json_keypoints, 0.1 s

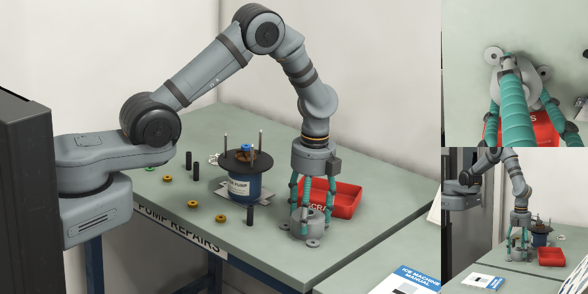R 552 -222 36, 0 0 -100, -83 56 0, 78. Base. Camera -686 -1116 912, 66 63 -42, 70 -72 2
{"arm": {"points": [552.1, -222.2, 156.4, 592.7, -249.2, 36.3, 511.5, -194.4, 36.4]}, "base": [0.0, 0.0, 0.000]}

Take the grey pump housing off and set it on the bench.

{"arm": {"points": [552.7, -221.2, 153.0, 589.3, -245.7, 32.6, 514.5, -195.7, 33.3]}, "base": [0.0, 0.1, 0.000]}
